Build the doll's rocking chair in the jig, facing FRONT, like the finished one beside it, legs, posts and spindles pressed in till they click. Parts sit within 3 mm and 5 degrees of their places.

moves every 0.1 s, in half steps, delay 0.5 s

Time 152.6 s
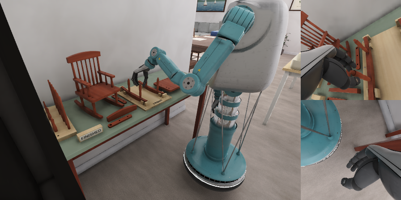C529 R655698546562574475431567527030t515524624i521569625m504569625e658577567 L485599481496600496596503471025t515473624i524434626m507433625e548573416

hold
L498500501
hold
hold
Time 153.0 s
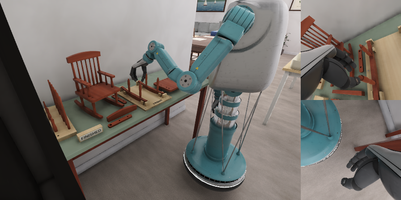C529 R655698546562574475431567527030t515524624i521569625m504569625e658577567 L482592481499600498596501471025t515473624i524434626m507433625e544571418

L500510500
L503518501
L503518501
L500514500
L500512500
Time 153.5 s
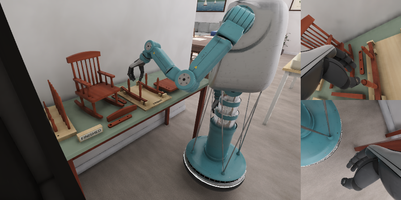C529 R655698546562574475431567527030t515524624i521569625m504569625e658577567 L479591481500600500596500471025t515473624i524434626m507433625e542570419

L500510500
L499512498
L497516499
L497520499
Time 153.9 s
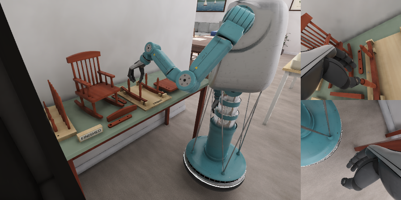C529 R655698546562574475431567527030t515524624i521569625m504569625e658577567 L480594482500600500596500471025t515473624i524434626m507433625e543571419

L500522500500500500500t501502501
L500524500t501504501
L502524499
Lt501505501
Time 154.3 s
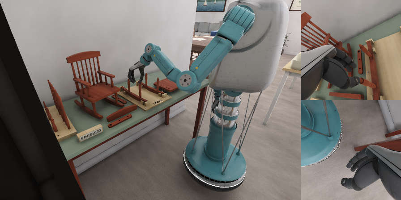C529 R655698546562574475431567527030t515524624i521569625m504569625e658577567 L479595482500600500596500471024t515472624i524434626m507433625e544571419

hold
L501522497t501506502
hold
Lt501506502
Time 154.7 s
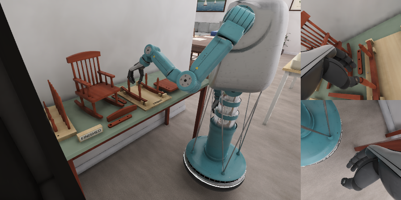C529 R655698546562574475431567527030t515524624i521569625m504569625e658577567 L479596482499600500596501471022t515471624i524434626m507433625e544571419

L503518498
L503512498t502506502
L503504498t502506502
L502496499
L500484500t501503500
L500472500t500501500
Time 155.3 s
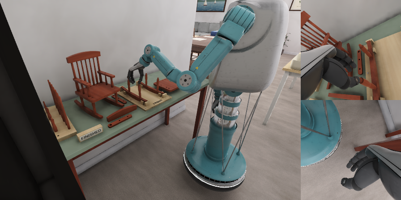C529 R655698546562574475431567527030t515524624i521569625m504569625e658577567 L478596482499600500596501471023t515472624i524434626m507433625e544571419

L502474499t499497499e488490496
L500486500t499496499
Lt499496499
L500500500
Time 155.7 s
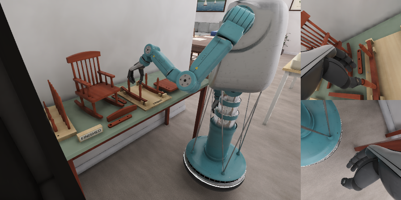C529 R655698546562574475431567527030t515524624i521569625m504569625e658577567 L479596482500600500596500471028t516477626i524434626m507433625e544571419

hold
Li500499500
Lt499504501i499494501m499504498
Lt499515502i497481502m498516486
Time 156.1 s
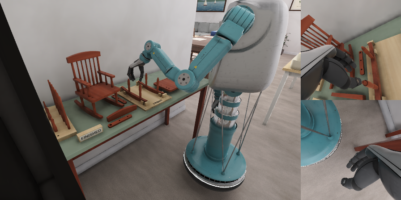C529 R655698546562574475431567527030t515524624i521569625m504569625e658577567 L479591482500600500596500471027t516475625i524434626m507433625e542570419

Lt500529501i494470500m499521470
Lt501533497i495470497m501517459
Lt501524496i494480496m501507466
Lt500512497i496490497m501502483
Lm500501494
Lm500500497
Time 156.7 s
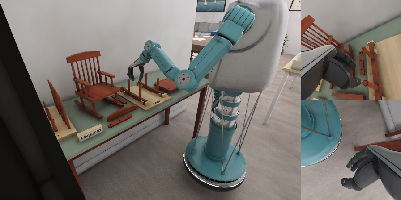C529 R655698546562574475431567527030t515524624i521569625m504569625e658577567 L479591482500600500596500471031t515478626i523426627m505439621e542569419

hold
hold
Rt501498501i500503501m500498499 Lm500500499
Rt500489502i498514502m500487491
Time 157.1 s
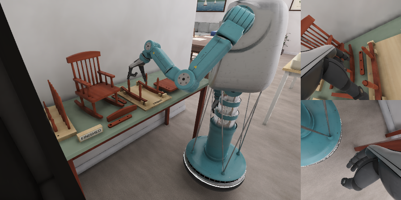C529 R655698546562574475431567527030t515524624i521569625m504569625e658577567 L479591482500600500596500471070t516511623i516395624m506456578e542569419

Rt500476502i496526501m501476474
Rt500469499i495529498m502478460
Rt500475497i496522496m502489466
Rm501497479
Rt500494498m500498491
Rm500500494
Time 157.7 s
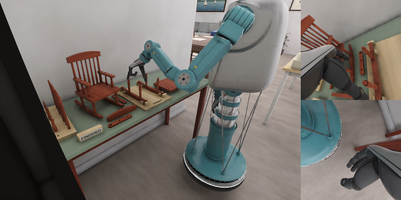C529 R655698546562574475431567527033t515521625i521574627m504565622e658577567 L479591482500600500596500471072t515512623i515394624m506456574e542569419

hold
hold
hold
hold
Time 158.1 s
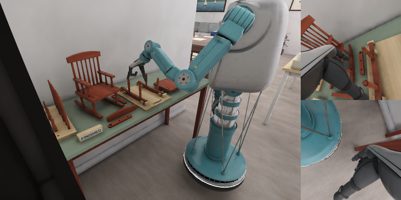C529 R655698546562574475431567527068t515490624i516604624m506544580e658577567 L479591482500600500596500471072t515512623i515394624m506456574e542569419

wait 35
R502500499500502500500
R503498493499508498500
R507498488498520497500
R508496483495532496500
R510494475493544493500
R513490468493556490500
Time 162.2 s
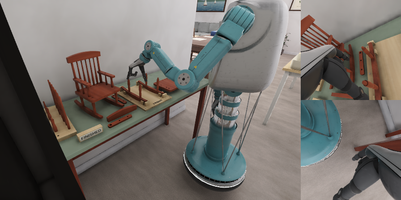C529 R655698546562574475431567527071t515488623i515605624m506544575e658577567 L479591482500600500596500471072t515512623i515394624m506456574e542569419

R512488464492566488500e514496500
R514486462492576484500e514494503
R509486463490588480500e517494501
R507484462490598478500e523494499
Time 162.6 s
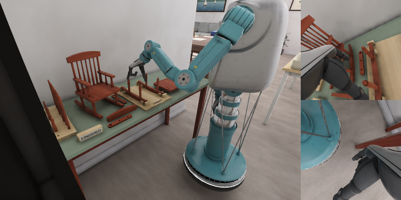C529 R656697544559573465436569535071t515488623i515605624m506544575e659577567 L479591482500600500596500471072t515512623i515394624m506456574e542569419

R503482465491604475500e525492498
R498482471490612470500e527490497
R488482477489620469500e528490496
R473482484489630469500e528490496
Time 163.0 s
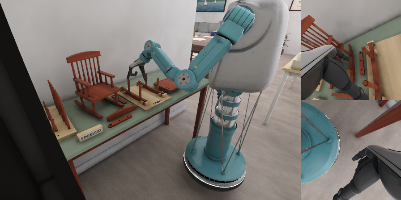C529 R658695535542565437465576555071t515488623i515605624m506544575e662575567 L479591482500600500596500471072t515512623i515394624m506456574e542569419

R458484494490640470500e529490493
R449488509489648472500e528492489
R448490526487654473500e527492487
R457492540487660473500
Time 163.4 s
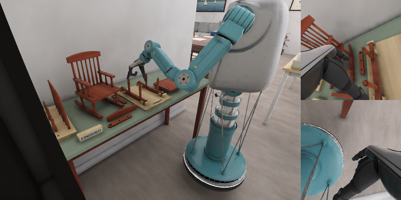C529 R657691527496556417524581554071t515488623i515605624m506544575e667574567 L479591482500600500596500471072t515512623i515394624m506456574e542569419

R476494551486660471500
R500496552483660470500
R523498550482658471500
R541498540482654471500
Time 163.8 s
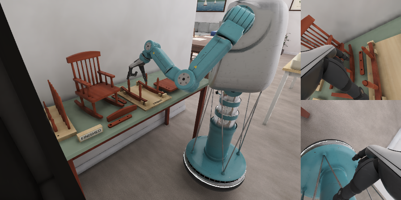C529 R646688527436558450569572495071t515488623i515605624m506544575e673572565 L479591482500600500596500471072t515512623i515394624m506456574e542569419

R552496528482646471500
R559496517482640471500e522488490
R560494504483632473500e519488492
R559490495484624475500e520488490
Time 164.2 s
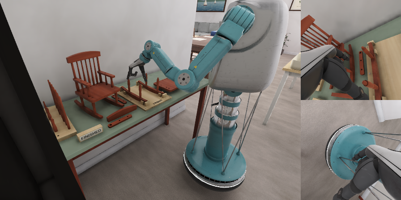C529 R641687540437573527530555422071t515488623i515605624m506544575e678570562 L479591482500600500596500471072t515512623i515394624m506456574e542569419

R555488486486614475500e521488489
R549488480489602476500e518490491
R541486476490590478500e516490492
R534484475492578481500e513490491
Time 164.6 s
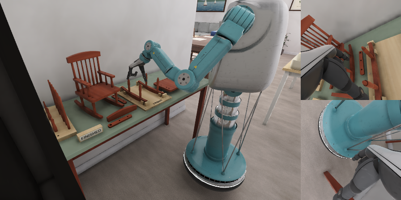C529 R654687548503586551450546427071t515488623i515605624m506544575e685568558 L479591482500600500596500471072t515512623i515394624m506456574e542569419

R526486478494566483500e510492493
R519488481494554487500e508494495
R514492484495540489500e507496496
R510494489497526492500e503498498
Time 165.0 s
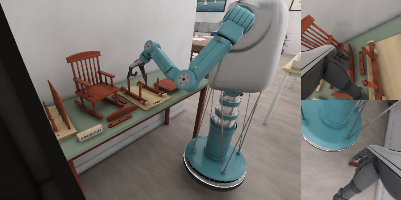C529 R667685544551584518418554481071t515488623i515605624m506544575e689565556 L479591482500600500596500471072t515512623i515394624m506456574e542570419

R503496493500514496500
R502498499499506498500
hold
R500500500
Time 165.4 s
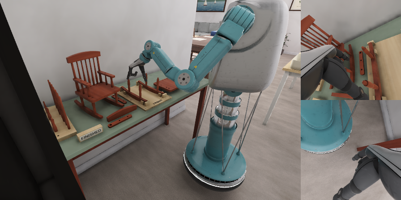C529 R674681538562577484425564519071t515488623i515605624m506544575e691563555 L479591482500600500596500471072t515512623i515394624m506456574e542569419

hold
hold
hold
hold
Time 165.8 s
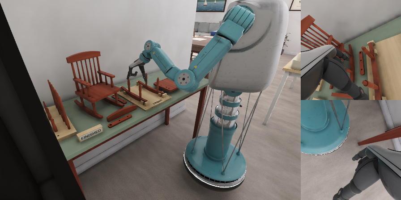C529 R675680536562574475431567528071t515488623i515605624m506544575e692563555 L479591482500600500596500471072t515512623i515394624m506456574e542569419

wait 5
R492470510499500503500t500506502i500494502 L521502517503498498500t500498501i500506502
R484438520502498506500t500513502i500488502 L546502537506496498500t500493502i500513502
R477414527501498509500t500516501i500484501 L567504552506494498500t500488501i500517501
R469404525499498513500 L577504557506494498500t500488501i500512500
R458400520496498517500t500509499i500491499 L583502558506494498500t500490500i500510500
R448402512497498521500 L585500557506496498500i500505500
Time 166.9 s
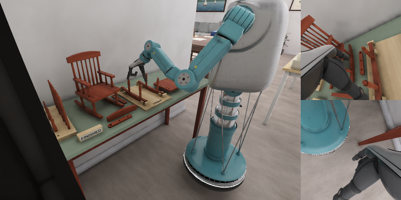C529 R675680536562575475431567527071t515488623i515605624m506544575e692563555 L479591482500600500596500471072t515512623i515394624m506456574e542569419

R436410501497498525500t500506500i500495500 L586498559511492498500i500505500
R425420494495496529500t500512500i500490500m500500499 L583496558517488496500t500498498e532516531
R416430492495494532500t500502500i500498500m500499500 L585498554521484496500t500493499e515508512
R410436494493494530500t500507500i500492500m500500499 L585508547523482495500t500499500i500505500e518508502
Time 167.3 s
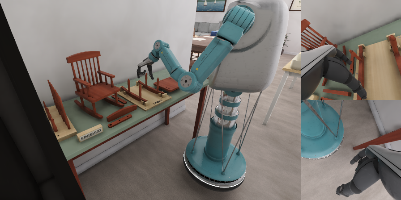C529 R669662541556579476425561526046t515504624i515588625m506544575e698551563 L494592493501600505597500475052t515501625i515412625m506456574e547574424

R406442499494494528500t500497500i500503500m500500501 L585526536521484496500t500499500i500501500e544518498
R403444505495494525500 L581544526519486497500e564524489
R403446513494494523500 L568566513518488498500t500493500i500504500m500500499e569524474
R404448514493494522500 L551580505516490499500t500499500i500499500m501500500e563518464
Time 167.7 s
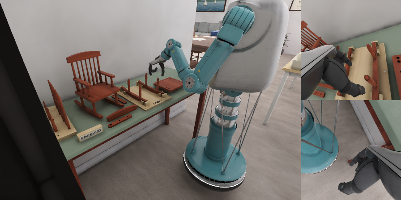C529 R654644542540588475414546523032t515514624i515579625m506544574e702539570 L512591505502599515598501482043t515495625i515418625m506456574e555578432

R404452517493494522500m500500499 L533578500512492500500t500499500i500499500m500500501e547510465
R403452523493494519500 L522562498509494499500t500499500i500497500m500500501e533504474
R402454525493494519500 L511536498i500498500e516502485
R400458526494494516500
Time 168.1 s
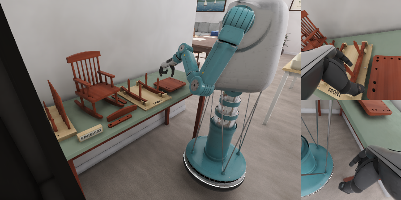C529 R634632542524593473406529517034t515513624i515581625m506544575e700537576 L529598513502595530600500494039t515492625i515420625m506456574e563581431

R401462528494496516500
R400466534494496513500
R400472536495496510500
R397480540497496509500
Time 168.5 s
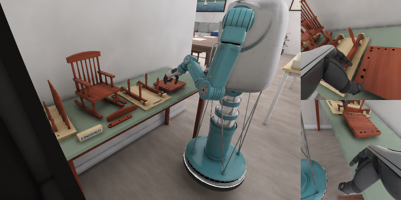C529 R613621546512594469402516512035t515512624i515581625m506544574e691539585 L536612513501593537600500500037t515489625i515419626m506456575e574584425

R397490543497498507500
R396496546499500506500
R396500546
R397504543499500503500
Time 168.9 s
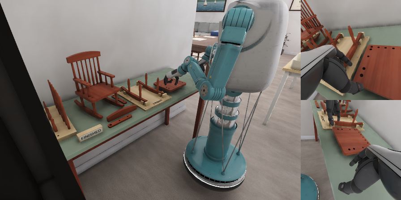C529 R592613552504594465401507508035t515512624i515581625m506544574e680543593 L536613513500593537600500500036t515488625i515418625m506456575e574584424

R395504537
R396504531499500503500
R412504522500498504500
R433502515
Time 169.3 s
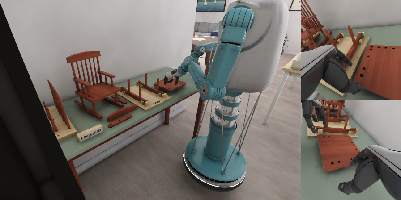C529 R570612562500593464400503506035t515512624i515581625m506544574e665551595 L536613513500593537600500500036t515488625i515418625m506456575e574584424

R463502510499500503500
hold
hold
hold
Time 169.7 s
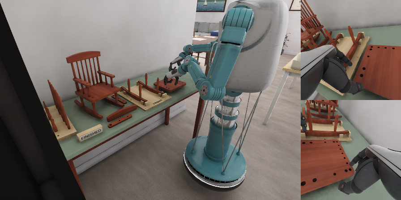C529 R548613569499593463400501505035t515512624i515581625m506544574e646560593 L536613513500593537600500500036t515488625i515418625m506456575e574584424

R500500500
R501508502 L502508499501500502500
R502520506502502499500 L502520499
R502532506 L502532499
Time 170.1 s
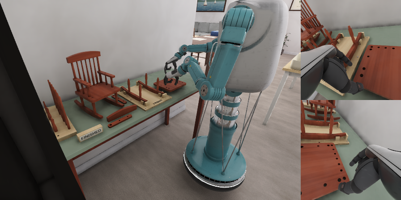C529 R541613571498593462400500505035t515512624i515581625m506544574e638562591 L536613513500593537600500499036t515488625i515418625m506456575e574584424

R502538503 L502540499
R501540502 L500540500
R500536500 L500536500
R500528500 L500528500
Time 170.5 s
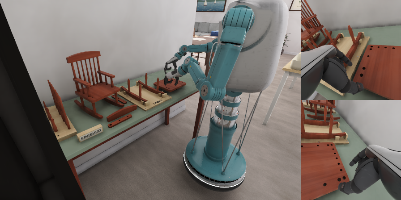C529 R541614571498593463400500505035t515512624i515581625m506544574e638562591 L536614513500593538600500500036t515488625i515418625m506456575e574584424

R500522500 L500522500
R500516500 L500514500
R500510500 L500508500
R501504497 L499504503
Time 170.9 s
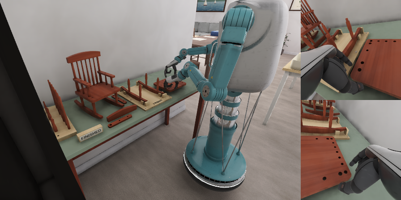C529 R541622572498593463400500506035t515512624i515581625m506544574e637564589 L536622513500593538600500499036t515488625i515418625m506456575e576584423

R499502491 L501502509
R500500488 L500500512
R500500488 L500500512e492500510
R501500490 L499500510
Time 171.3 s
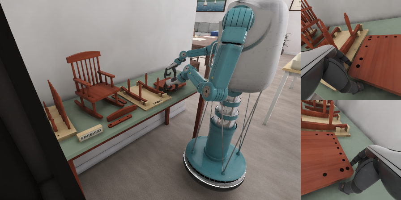C529 R541626572498593463400500506035t515512624i515581625m506544574e636565587 L536626513500593538600500499036t515488625i515418625m506456575e577584422

R501500490 L499500510
R500500488 L501500509
R500500488 L501498509i500502500
Rt502501500 L501498509t503493500i501508500m500500498
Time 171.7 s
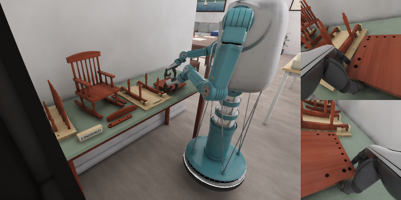C529 R541626570498593463400500506035t515512624i515582625m506544574e636566587 L536626515500593538600500499036t515488625i515418625m506456575e577584424

Ri501498501 Lt504488499i502513499m500500497
Rt504502501i501497501 Lt504484499i502516499m500500497
Lm500500497
Rt504511500i502490500m500500499 Lt504489499m500500497
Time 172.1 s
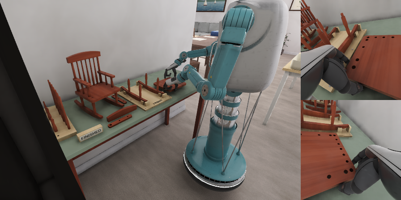C529 R541626569498593464400500506037t513511624i515583625m506544574e637566587 L536626516500593537600500500038t513489624i515417625m506456575e576584425

Rt504523497i502479497m500500497 Lt504493499i501507499m500500497
Rt505537492i504465492 Lt504495500i501504500m500500497
R499496491t506538490i505463490m500500497 L502492506t505498500i501502500m500500497
R500466488t508531493i505471493m500500497 L503464508t505499500i501501500
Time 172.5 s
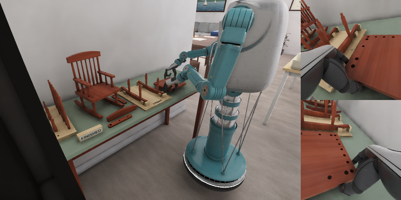C529 R541626569498593464400500506039t512510624i514584626m506544574e637566586 L536627516500593537600500500030t512484624i515422625m506456572e576585426

R499434487t509518496i503482496m500500497 L502430511m500500501
R497414485t510508500i501492499m500500497 L503408512t506499501i502502500m500500503
R497408485t510504500i500496499m500500497 L503404512i502501500e486498526
R492404481t510502501i500498500m500500497 L498404508m500500504e480496527
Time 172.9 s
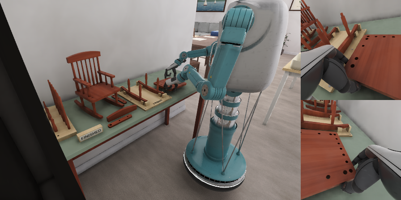C529 R541626569498593464400500506025t509519624i514575625m506544571e637566587 L536627516500593537600500500029t511483624i514423625m506456568e576585426

R486408475t510501500i501500500m500500497 L492406503t506499500e477494527
R470418465t510500501i501502501m500501499 L476416489m500501504e471494518
R453432454t508500500i501502500m500501501 L459430477e464492504
R436456441t507501500i501501500m500500503 L441454464m500500503e460490483
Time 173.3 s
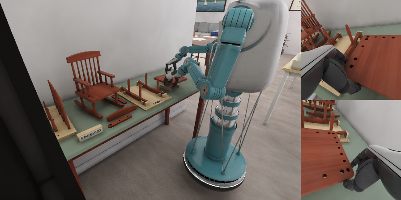C529 R541613569498593464400500506018t508524623i515571625m506544567e638563590 L536613515499593537600501500032t509486624i514420625m506456567e575584426

R427476435t507501500m500499504 L433474455e462488467
R423490433i501499500 L427488450e466488455
R423496433i501499500m500500503 L427494450e470486453
R423498433t506502500 L427496450e470482453
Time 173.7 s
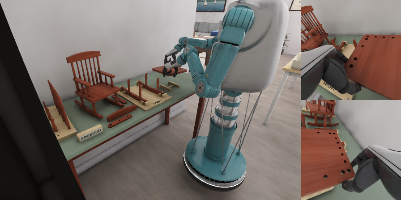C529 R537595566498593464400500506025t510519624i514574625m506544565e635559593 L532595513499593537600501500034t510487624i514418625m506457570e571583430

R423498433m500500502 L427496450
R423498433i501499500m500500502 L426496448
R424498435t506503501 L426496448503500501500
R424498435 L426496448m500500503
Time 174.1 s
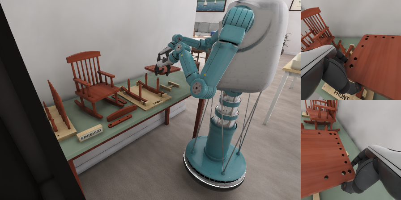C529 R523591555498593464400501506028t510516624i514576625m506543569e619560588 L517591502500593537600500500034t510487624i513418625m507457570e563581423

R425498436m500500501 L429498449
R436508446 L440508458
R453518457 L456516469
R474514474 L477512486
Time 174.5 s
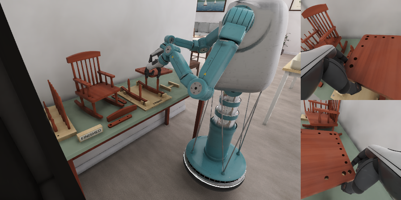C529 R507591543499593463400501506030t510515624i514577625m506544571e603560578 L502591490500593537600500500035t510487624i513418625m507457570e557577414

hold
hold
R500498493
hold
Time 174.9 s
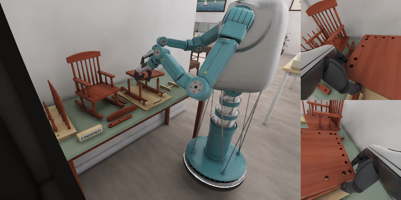C529 R493593533499593463400501506030t510515624i514578625m506544572e589556567 L488592480500593537600500500035t510487624i514417625m507457571e553573406

R497500495502498499500 L504506507506498498500
R492504498507494493500 L509522511510494493500
R492506498507494493500 L509528511512494492500e514508500
R494508494 L505520508
R497508492500498500500 L503510508
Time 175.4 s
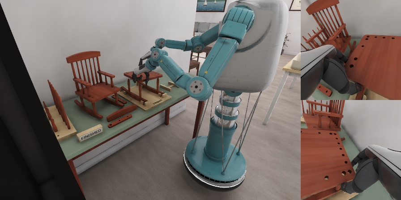C529 R491594531498593464400500506030t510515624i514578625m506544572e587555563 L486594479499593537600500500035t510487624i514417625m507457571e552573405

R498506494 L502504506
R497502492 L502502506
L500500504
R499500491 L500500504
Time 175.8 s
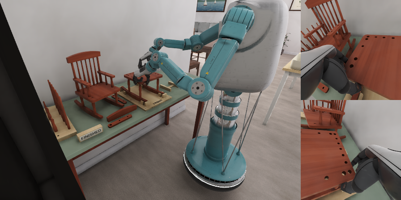C529 R490595532503594467400504503030t510515624i515578625m506544572e584552562 L487597479501591541600497504035t510487624i514417625m507457571e555574405

R499500491
R499502491 L502502506
R500504493 L502502506
R500504493 L502502506
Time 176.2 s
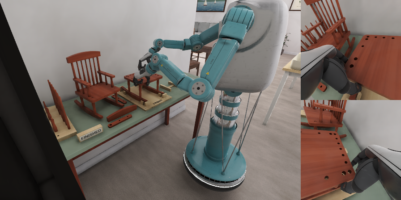C529 R490597532503595468400504502030t510515624i514578625m506544572e584552561 L487599480502591541600496504035t510487624i514417625m507457571e555574405

hold
hold
hold
R498502494 L502500506
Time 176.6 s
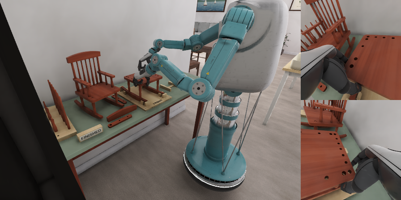C529 R490598532503595468400504502030t510515624i514578625m506544572e584552561 L487600479502591541600496504035t510487624i514417625m507457571e555574405

R498506494 L502504506
R498506494 L502506506
R498506494 L502504506
R500504493 L502504506
R498504494t504502500i500499500 L502502506t503498500i501504500m500499501
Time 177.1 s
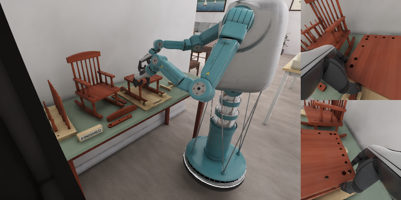C529 R490598532503595468400504502030t510515624i514578625m506544572e584552561 L487601479502591541600496504035t510487624i514417625m507457571e556574405

R500502500t501501500 L502502499t501499500i500501500m500500501
R500502507t500499500i500501500 L502502492t500501500i500499500m500500501
R501502516500502500500t500499500i500502500 L502502484t500502500i500499500m500500501
R501502523t500498500i500503500 L500502478t500502500i500498500
